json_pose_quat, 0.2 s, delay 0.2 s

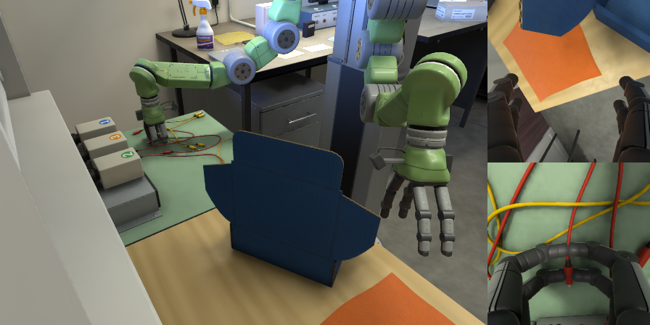R 533 -329 -1, 0 -1 -100, 7 100 -1, 0, tips 18 -5 129, 18 4 129, -18 10 128, -18 -10 128. L 351 518 172, 22 26 -94, -48 -81 -34, 126, tips 18 74 147, 18 -74 147, -18 -74 147, -18 74 147. Base. Camera 838 743 619, -44 -71 -55, -84 54 -2
{"right": {"position": [0.533, -0.329, -0.001], "rotation": [0.002, -0.033, -0.999, 0.003], "gripper": 0.000, "thumb": [0.018, -0.005, 0.129], "index": [0.018, 0.004, 0.129], "middle": [-0.018, 0.010, 0.128], "ring": [-0.018, -0.010, 0.128]}, "left": {"position": [0.351, 0.518, 0.172], "rotation": [0.158, -0.948, 0.265, -0.070], "gripper": 0.126, "thumb": [0.018, 0.074, 0.147], "index": [0.018, -0.074, 0.147], "middle": [-0.018, -0.074, 0.147], "ring": [-0.018, 0.074, 0.147]}, "base": [0.000, 0.000, 0.000]}

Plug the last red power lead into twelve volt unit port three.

{"right": {"position": [0.570, -0.318, 0.025], "rotation": [0.007, -0.005, -0.993, -0.122], "thumb": [0.018, 0.011, 0.116], "index": [0.018, -0.021, 0.107], "middle": [-0.018, -0.016, 0.109], "ring": [-0.018, 0.016, 0.109]}, "left": {"position": [0.350, 0.519, 0.172]}}
